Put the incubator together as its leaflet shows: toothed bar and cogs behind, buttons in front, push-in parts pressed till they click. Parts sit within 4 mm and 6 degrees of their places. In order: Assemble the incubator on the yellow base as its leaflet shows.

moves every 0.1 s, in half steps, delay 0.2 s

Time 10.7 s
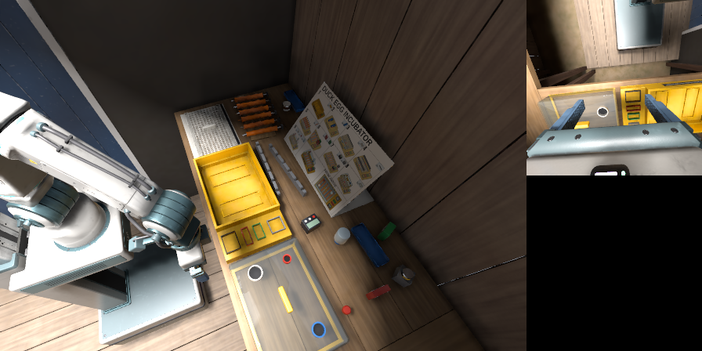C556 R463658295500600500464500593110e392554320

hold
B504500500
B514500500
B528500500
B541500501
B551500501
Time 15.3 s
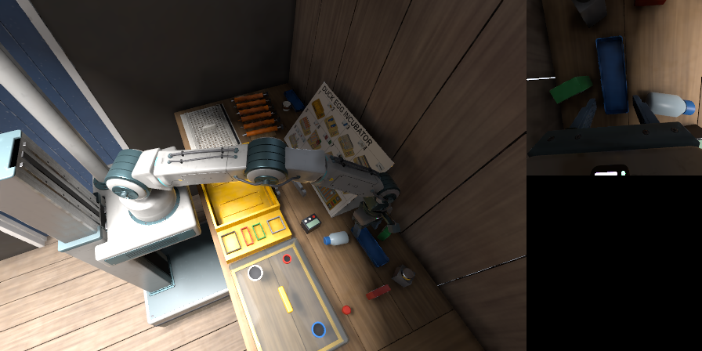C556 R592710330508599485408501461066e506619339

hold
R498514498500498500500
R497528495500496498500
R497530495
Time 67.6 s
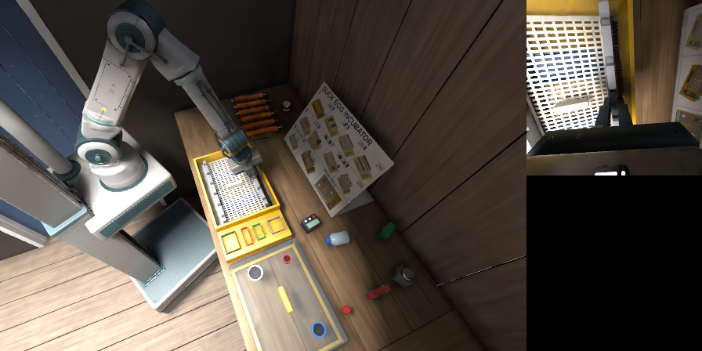C556 R494701384522597512590475535011e437569389

R497504495
R497504495499500504500
R500504498496500511500
R504504501492500521500e514520552
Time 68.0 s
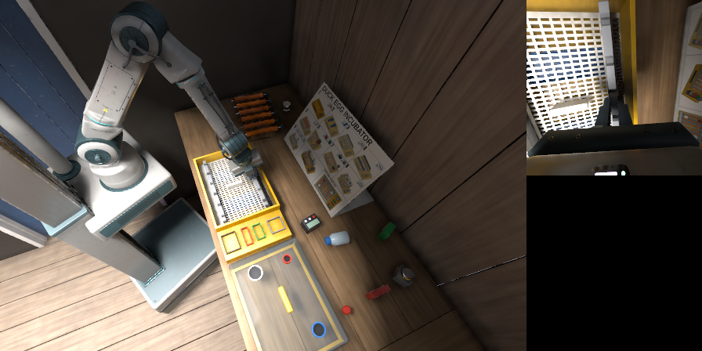C556 R494703383522597512590475535011e439570388

R503504503489500524500
R504504501489500522500
R502506500490500516500
R502508500492500510500
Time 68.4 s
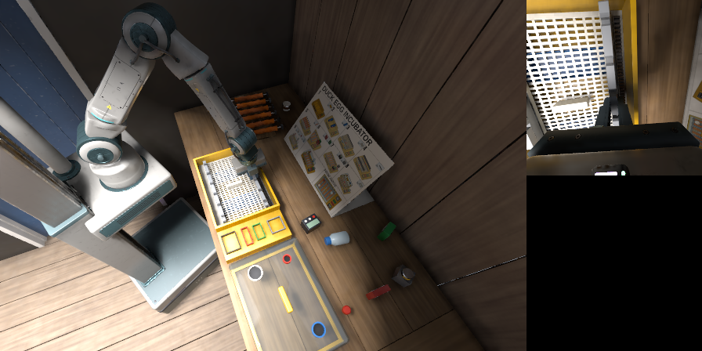C556 R495704383510599507593488535011e441574397

R502508502493500505500
R500506502
R500506502498498500500
hold
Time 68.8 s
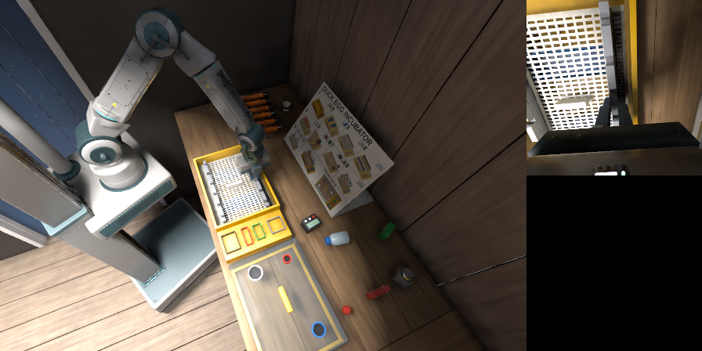C556 R495705383501600501593499536011e443579405

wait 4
R500500500500500500500
hold
hold
hold
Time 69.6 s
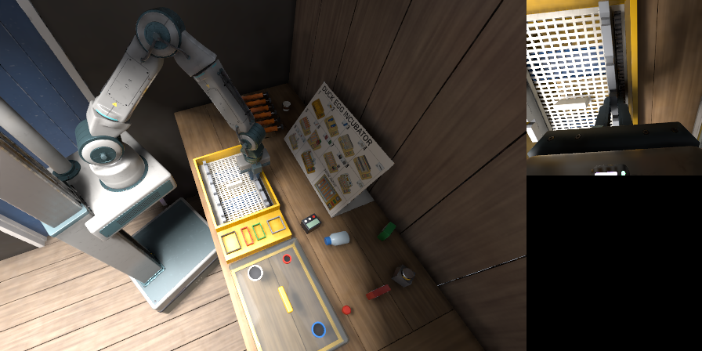C556 R495705383501600500593499536011e443579405

R500500500500500500510
R500500500500500500508
hold
hold
hold
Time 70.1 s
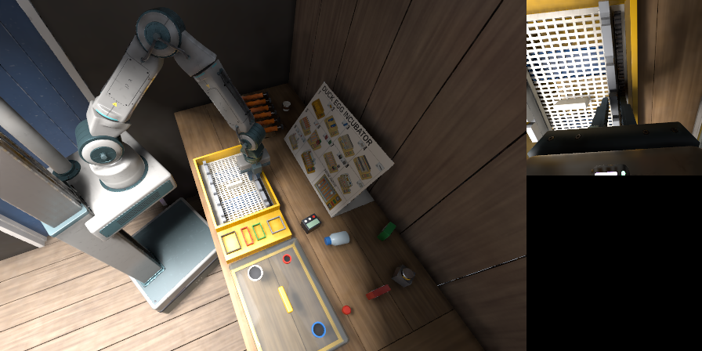C556 R495705383501600500593499536019e443579405

hold
R500484500
R499464504500498500500
R496448528500492500500
R496444556500484500520
R493464591500476500500
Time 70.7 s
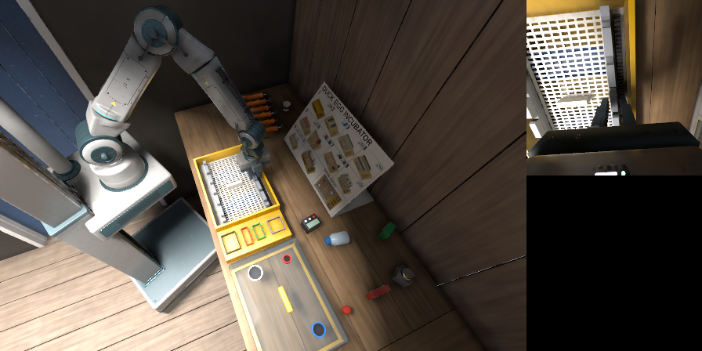C556 R495702384501600500593499536019e441577405

R492490615500468500500
R492504625498462500500
R492508627500460500500
R489508629500456500500
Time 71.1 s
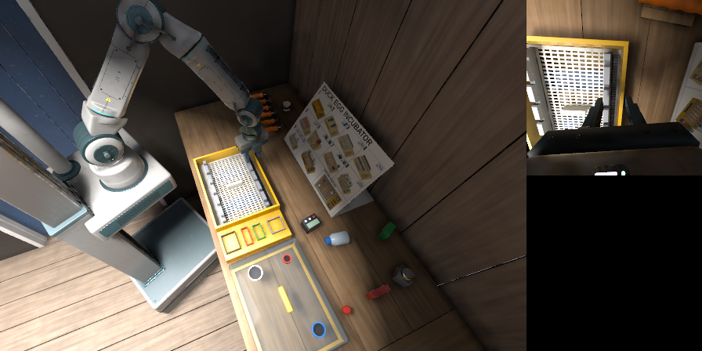C556 R494694402501600500585499552039e433573412

R490508627500454500500
R490506627500452500500
R490506627502452500500
R492506627502452500500
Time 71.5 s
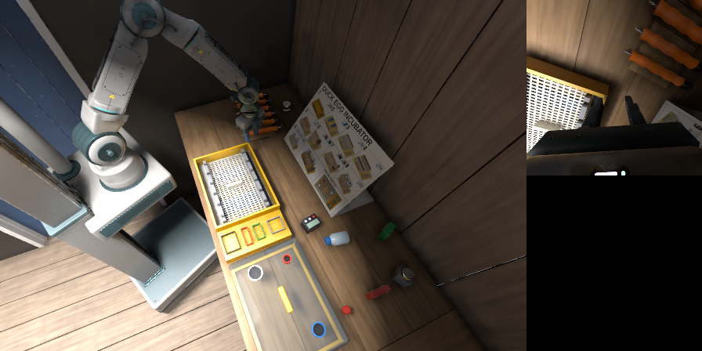C556 R492696429501600500565500576039e429576422

R492506625500452500500
R492506627500452500500
R490508627500452500500
R490508627500454500500
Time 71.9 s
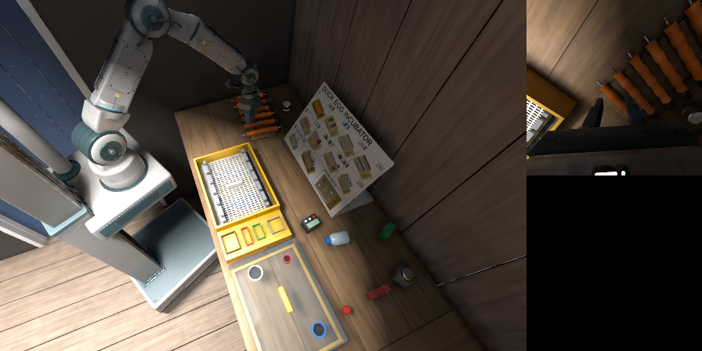C556 R491697456501600500533500594039e428582431

R490508627502458500500
R492506627502460500500
R492508623502462500500
R493520609500470500500
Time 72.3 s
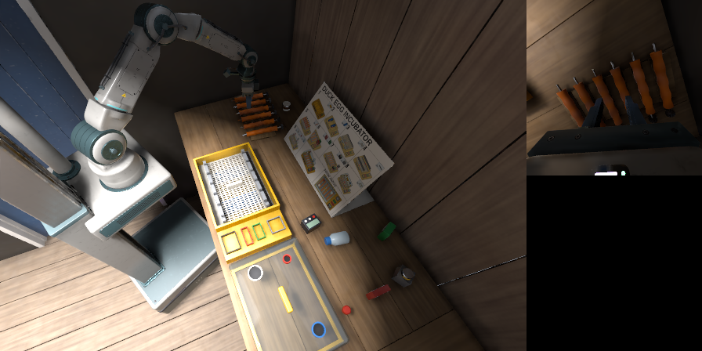C556 R489699484500600500499500600039e428592441

R494530587500478500500
R496534550502486498500
R498530520502492498500
R502518502
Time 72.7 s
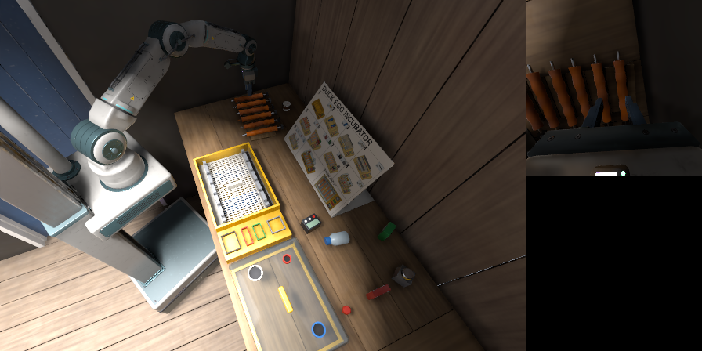C556 R487703507500600499476501597039e430609451

hold
hold
R500498500
hold
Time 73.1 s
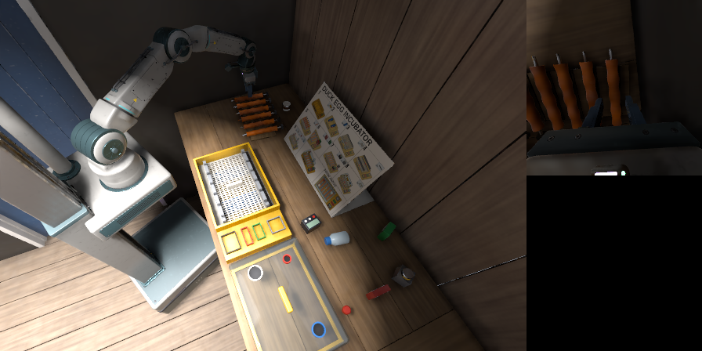C556 R487707510500600500472500596039e431613452

hold
hold
R498518500
R498538502500502500500
R498540502
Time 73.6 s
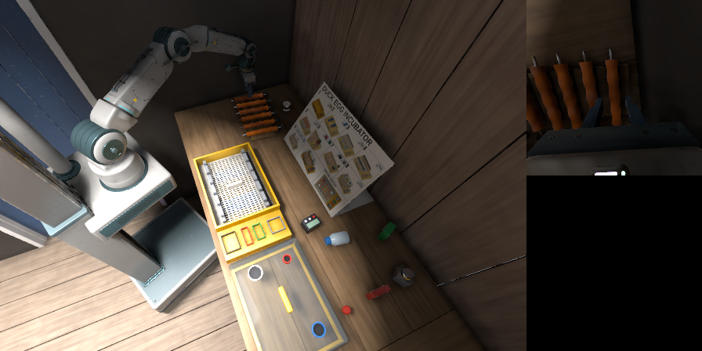C556 R487707510501600500473500596039e431613452

R500528500
R500512500
hold
hold
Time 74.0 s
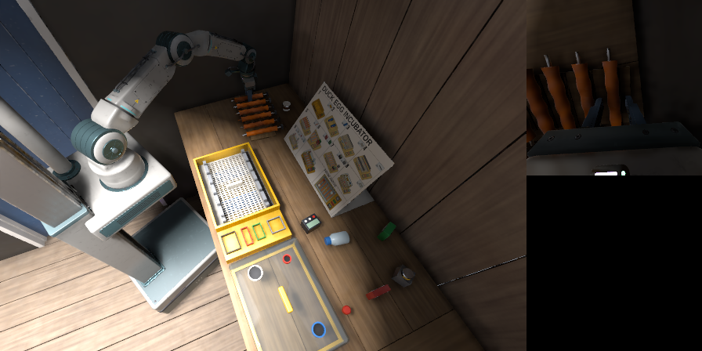C556 R487714510501600500473500596039e431617453

R500500498500500500474
hold
R500500500
hold
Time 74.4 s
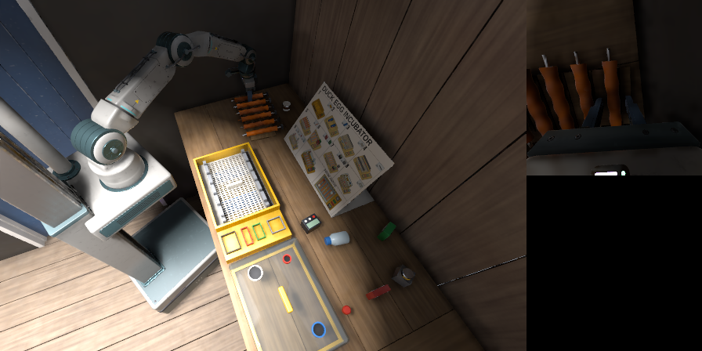C556 R487714510501600500473500596028e431617453

hold
hold
R499476496
R498450489
R495424466500498498500
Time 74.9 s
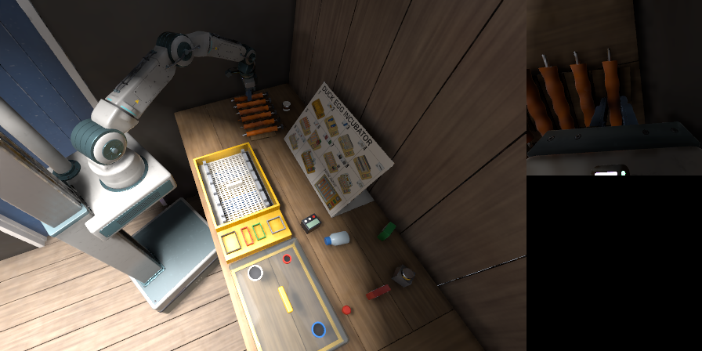C556 R487714510501600500473500596022e431617453

R489420436
R482430410500498498500
R480452393500496498500
R479472385
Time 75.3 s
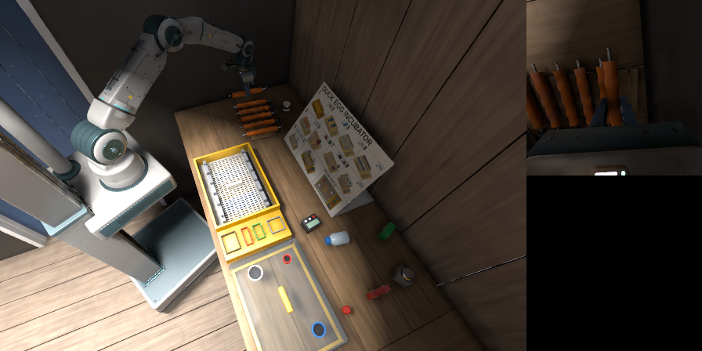C556 R485699501502600501473499596022e428602448

R480484383500496500500e479428446
R478492381500496498500e479436446
R478494383e484442441
R478494381498498498500e489448438
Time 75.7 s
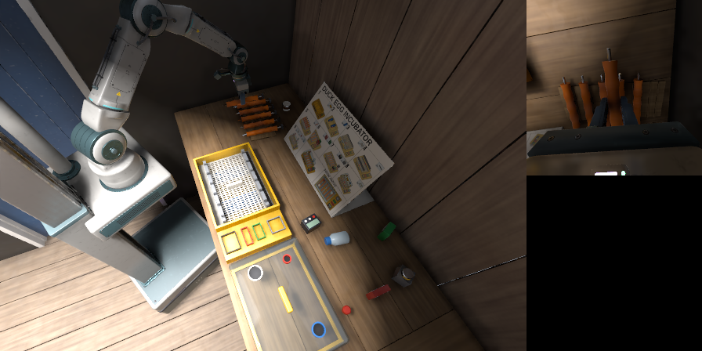C556 R480694476503600502470499595022e423582436

R480494381498496498500
R478492383500496498500
R478492383500496498500
R478494383
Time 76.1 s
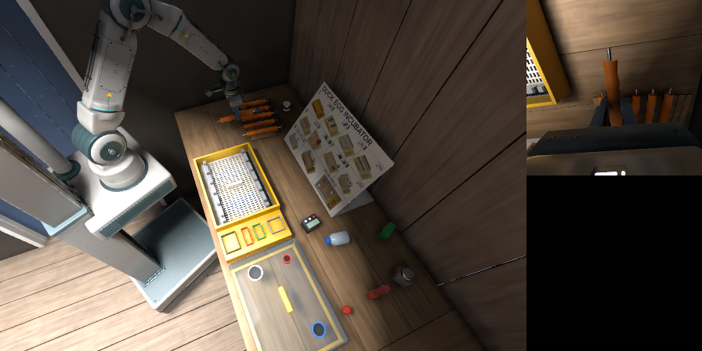C556 R475692450505600503468499595022e420571422

R478494383498498498500
R478494383500498498500
R479496385500498498500
R481508398500498498500
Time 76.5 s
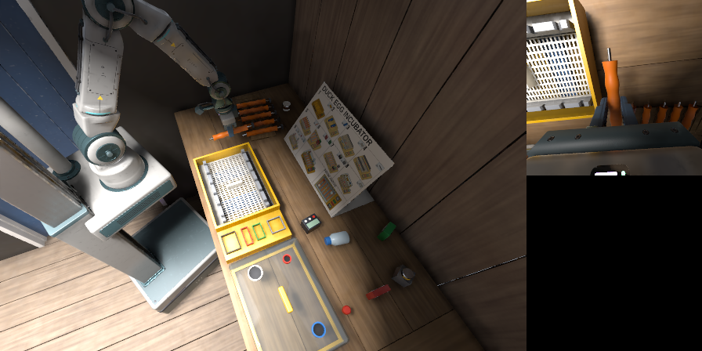C556 R470691425507600503466500594022e418562408

R484522419
R492528451498498500500
R498528481
R498518498
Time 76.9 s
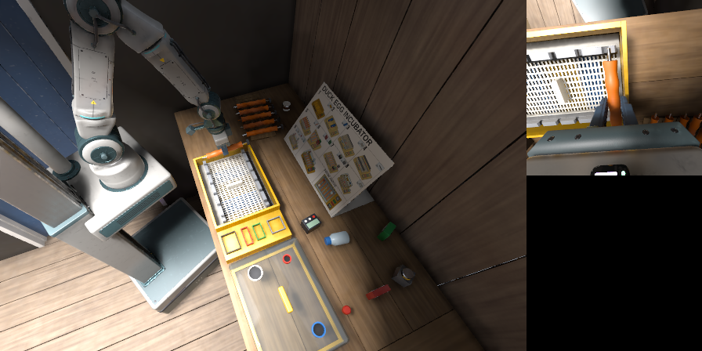C556 R466694405508600504465499594022e418559396

hold
hold
hold
hold
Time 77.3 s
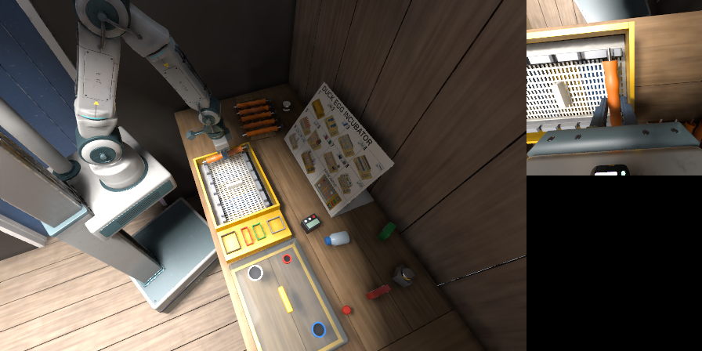C556 R466697404508600503464500593022e421561396

R500502500
R500506500
R500510500
R498512500
R498510500
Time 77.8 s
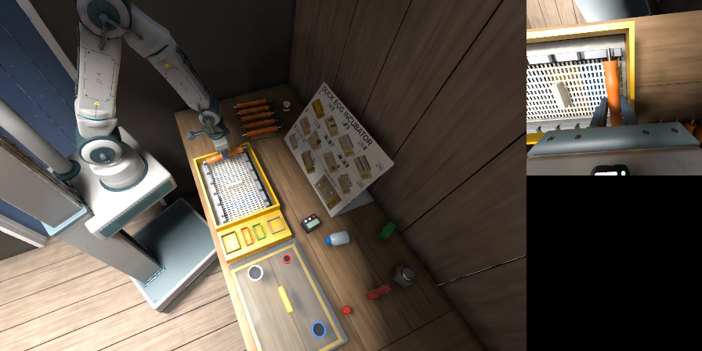C556 R466698404508600503464500593022e422561396

R498506500
R494504499
R495506497500500502500
R498510498499500506500
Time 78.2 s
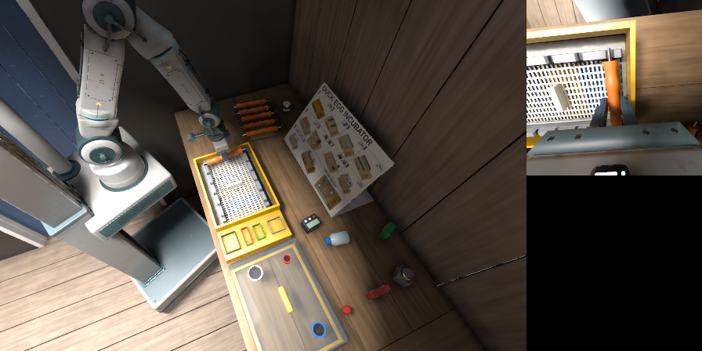C556 R466700404508600503464500593022e423562396

R500512500496500507500
R500512500496500507500
R500510500
R502510500499500504500
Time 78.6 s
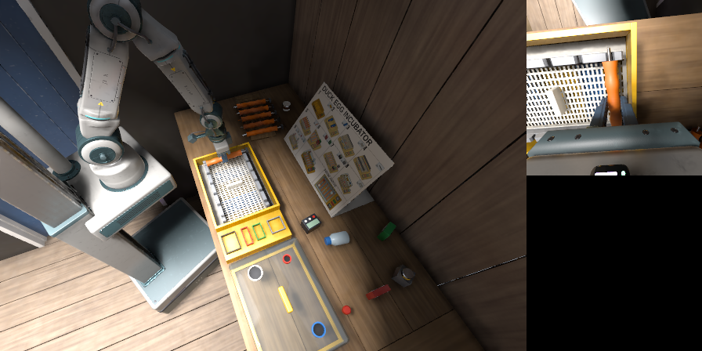C556 R465702404504600501464500593022e426563398

R502510500
R502512502499500504500
R500510500
hold
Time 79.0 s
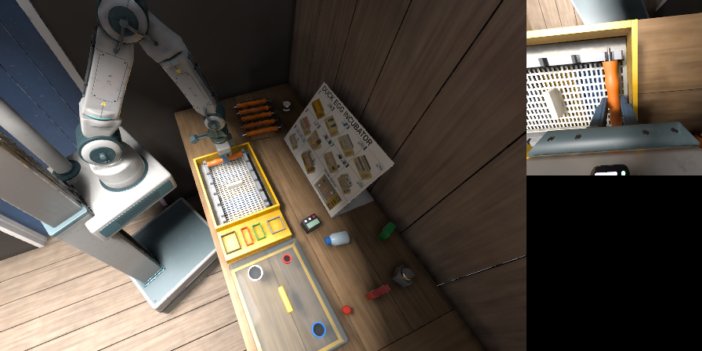C556 R465704404502600501464500593022e428565399

R500500500
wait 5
R500500500500500500510
R500500500500500500508
hold
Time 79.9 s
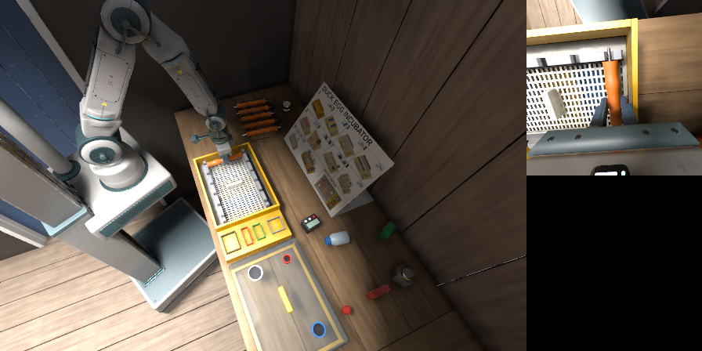C556 R465705404501600501464500593022e429566399

hold
hold
hold
R500482500
R501462504
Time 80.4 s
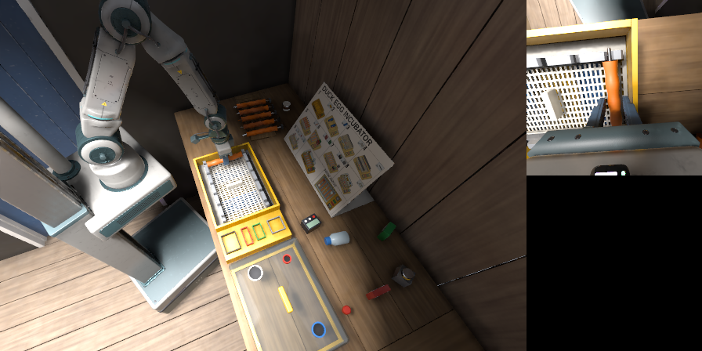C556 R465705404501600501464500593030e429566399

R505448526
R514446552500502500509
R523466585
R528492610500504500500
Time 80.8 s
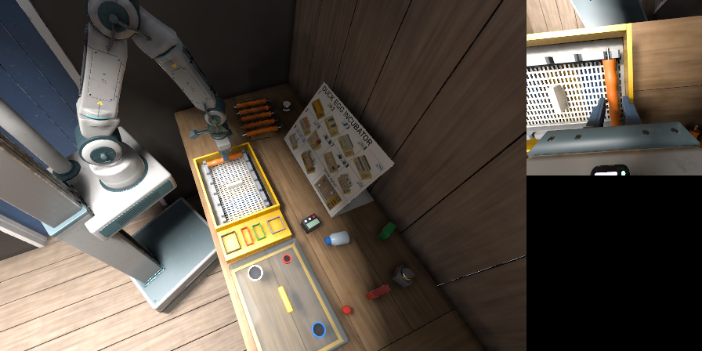C556 R466698406501600501464499593030e423562399

R529508623
R531510623500504500500
R532510621500504500500
R532510621500504500500
